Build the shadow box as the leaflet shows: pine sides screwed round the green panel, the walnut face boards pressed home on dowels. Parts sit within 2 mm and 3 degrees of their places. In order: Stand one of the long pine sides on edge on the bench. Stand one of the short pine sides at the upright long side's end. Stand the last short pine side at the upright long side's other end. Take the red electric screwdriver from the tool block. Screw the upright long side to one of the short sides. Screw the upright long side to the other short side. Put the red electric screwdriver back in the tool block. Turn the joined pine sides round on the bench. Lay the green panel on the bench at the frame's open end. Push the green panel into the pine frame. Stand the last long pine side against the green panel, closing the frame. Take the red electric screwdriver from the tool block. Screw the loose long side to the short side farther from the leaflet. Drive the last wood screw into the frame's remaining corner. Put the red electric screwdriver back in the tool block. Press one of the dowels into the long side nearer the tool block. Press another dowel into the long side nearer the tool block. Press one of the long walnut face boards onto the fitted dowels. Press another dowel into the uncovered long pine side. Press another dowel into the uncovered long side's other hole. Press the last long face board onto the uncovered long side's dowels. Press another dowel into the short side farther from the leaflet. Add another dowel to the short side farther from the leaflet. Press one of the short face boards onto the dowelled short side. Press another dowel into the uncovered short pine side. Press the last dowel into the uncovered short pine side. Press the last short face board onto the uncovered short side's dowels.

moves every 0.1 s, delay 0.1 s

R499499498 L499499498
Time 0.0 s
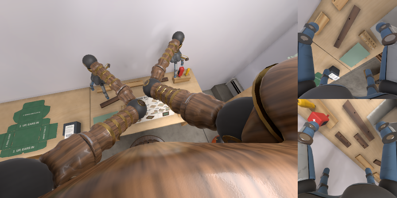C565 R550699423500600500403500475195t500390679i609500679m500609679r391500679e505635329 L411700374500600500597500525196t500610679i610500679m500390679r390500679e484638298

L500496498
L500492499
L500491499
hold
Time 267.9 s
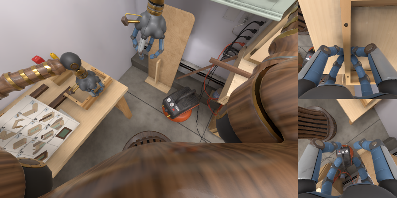C565 R496604364479597492542516589055t500463679i538500679m500538679r462500679e613524350 L409670346500600500402500480020t500521677i519496676m504482677r482504676e337581274

L500485499e499489503
L501480499t501484491i481514488m490521487r519487489
L501478500
L500482500t501484490i481515488m489521487r519486488
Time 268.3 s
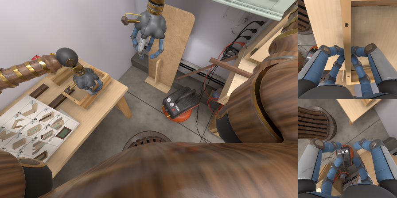C565 R496603364479597492542516589055t500463679i538500679m500538679r462500679e613524350 L409664346500600500402500480020t500521678i519496676m504482677r482504677e336577274

L500488499
L501494499t501484490i481516488m488521487r519485487
hold
Lt501484491i481517488r520483487
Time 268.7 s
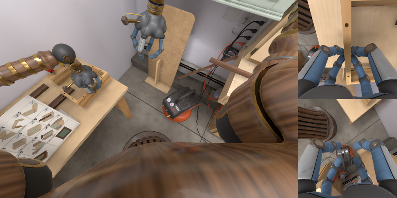C565 R496603364479597492542516589055t500463679i538500679m500538679r462500679e613524350 L409660346500600500402500480020t500522678i519496676m504482677r481504677e335575274

hold
hold
L500498499501500501500t501483490m486521487
hold
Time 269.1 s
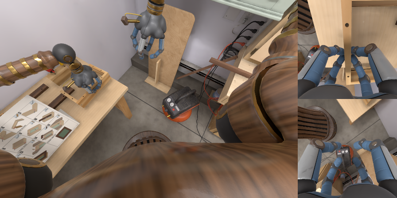C565 R496603364479597492542516589055t500463679i538500679m500538679r462500679e613524350 L409660346500600500402500480020t500522678i519496676m504482677r481504677e336575274

hold
hold
L502498502500495501500t501483490m485521487
L503496506501490502500t501483490
L505495509501486503500t501483490i482517489
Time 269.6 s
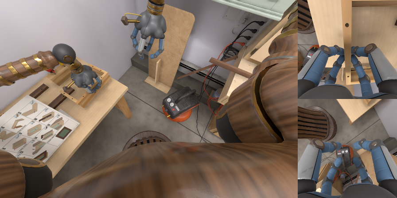C565 R496603364479597492542516589055t500463679i538500679m500538679r462500679e613524350 L409660347500600500403500475020t500522678i519496676m503482677r481504677e336575275

L506494511501484503500t501483490m485521487
L507494512501483503500t501483490m484521487
L506494512501482503500t502483490r521483486e509500518
L506494512501482503500t502483490e509499518
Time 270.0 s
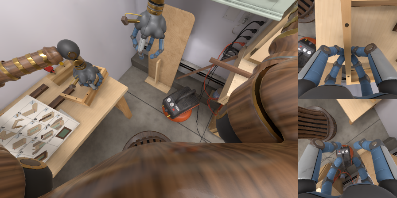C565 R496603364479597492542516589055t500463679i538500679m500538679r462500679e612524350 L411658352496600500411497455020t500522678i519496676m503482677r481504677e339576280

L505494512501483503500t502483490e509500517
L505495511501483503500t502483490e509501516
L503496511501482502500t502483489e509501515
L501496512501482502500t502483489e508502513
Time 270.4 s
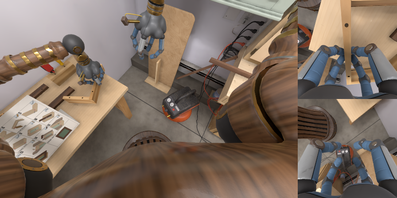C565 R496604364479597492542516589055t500463679i538500679m500538679r462500679e612524350 L413657358492600500429494430020t500522678i519496676m503482677r481504677e343576288

L499496512501482502500t502483489e507503511
L498496511500483501500t502483490e506503509
L496497511500483501500t502483490e506502509
L496497512500482501500t502483490e506502509
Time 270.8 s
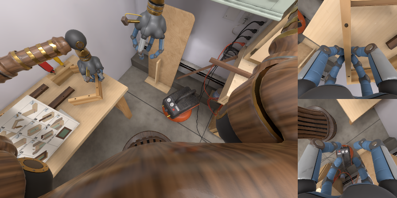C565 R496604364479597492542516589055t500463679i538500679m500538679r462500679e612524350 L413656363492600497451494413020t500521677i519496676m503482677r481504677e345578292

L497497512501482500500t502483490e506503508
L496497511501482500500t502483490e505502507
L495498510500482501500t502482490e505502507
L494498509500483501500t502482490e505504506
